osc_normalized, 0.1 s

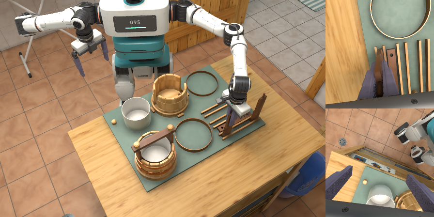R 340 -190 279, 0 0 -100, -69 73 0, 128. L 582 423 140, 0 0 -100, -87 -49 0, 11. Base. Camera 1320 127 1282, -58 -1 -81, 2 100 -2

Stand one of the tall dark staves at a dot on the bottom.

[0.000, 0.000, 0.000, 0.000, 0.000, 0.000, -1.00, 0.000, 0.000, 0.019, 0.000, 0.000, 0.000, 1.00, 0.000, 0.000, 0.000]
